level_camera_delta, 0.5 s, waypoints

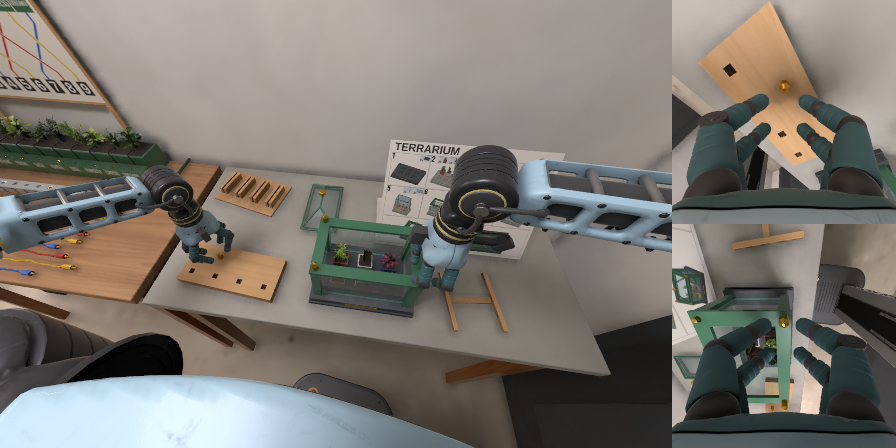R 169 416 205, 0 100 1, -14 1 -99, 24, tips 19 -20 131, 19 20 131, -19 19 131, -19 -19 131. L -314 544 325, 0 100 0, 70 0 71, 30, tips 18 23 131, 19 -23 131, -19 -23 131, -19 23 131. Base. Head 15 53. Camera 634, 0 80 60, 100 0 0

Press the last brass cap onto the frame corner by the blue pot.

R621493481500500500501t500500500i500501500m500501500r500500500 L501500499500500500499t500500500i500500499m500500500r500500500 B500500500
